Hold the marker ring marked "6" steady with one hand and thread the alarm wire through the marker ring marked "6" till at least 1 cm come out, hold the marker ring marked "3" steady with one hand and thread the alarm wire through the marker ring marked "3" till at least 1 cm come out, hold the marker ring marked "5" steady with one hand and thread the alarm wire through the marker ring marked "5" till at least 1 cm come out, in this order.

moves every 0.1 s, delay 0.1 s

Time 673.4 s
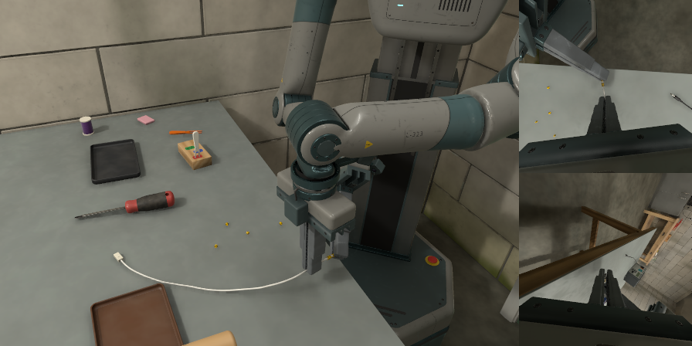C535 R538635384489551414531420449006e525628520 L525635378506600504557500418002e602565401

hold
hold
hold
hold
hold
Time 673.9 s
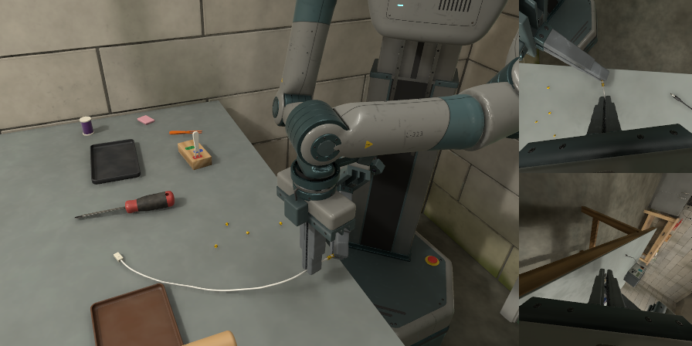C535 R538635384489551414531420449006e525628520 L525635378506600504557500418002e602565401

hold
hold
hold
hold
hold
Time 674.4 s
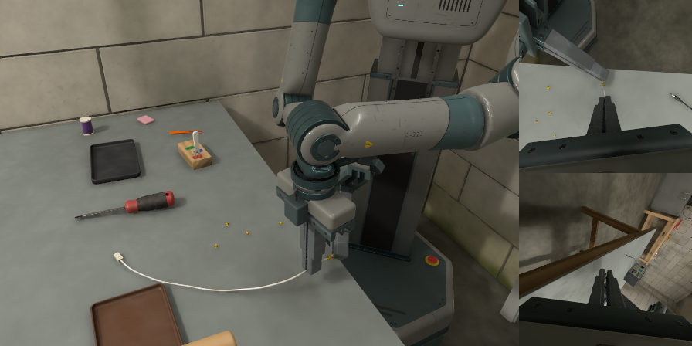C535 R538635384489551414531420449006e525628520 L525635378506600504557500418002e602565401

hold
hold
hold
R501499501500500500512
hold
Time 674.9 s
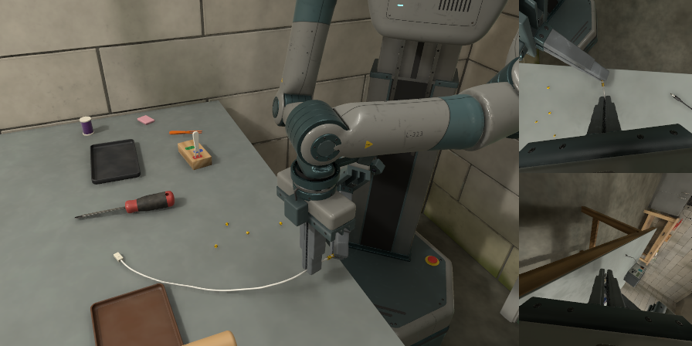C535 R538635384489551414531420449006e525628520 L525635378506600504557500418002e602565401

hold
R500497503
R499495506500500500503
R496490513e492499507
R493484519500501498504e490498511
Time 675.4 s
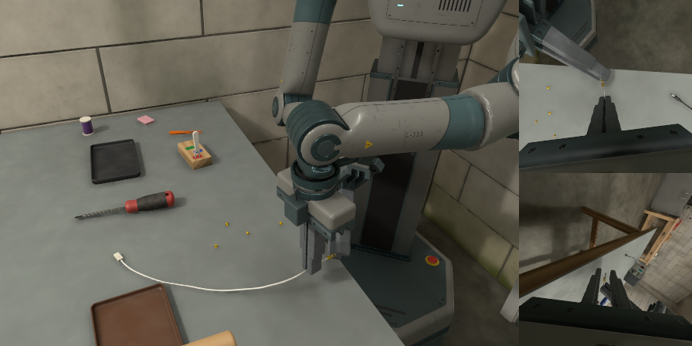C535 R537634385489551414530420449021e524628521 L525635378506600505557500418002e602565401

R489480522499504494500e492498513 L501499500499501500500
R485479522499507488505 L501500499499502500500
R480480520500511482500 L501501497500504500500
R477480518500514477504 L500503496500505500500
R475480517500515474500 L500504494500507500500
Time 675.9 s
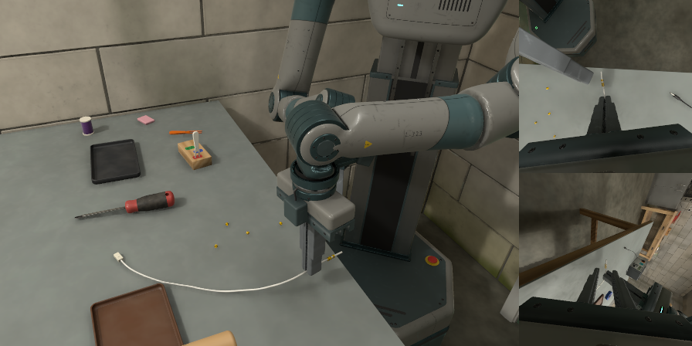C535 R531627393490552415515416447034e523628526 L525635377506600504554500416002e601564402

R474481516500516473504 L500504493500508501500
R473481516500516472500e507502498 L500504492500508501500
R473481516500517472500e507502495 L500504492500509501500
R473481516500516473500 L500505492499509500500
R474482515500516474500 L499505492499509500500
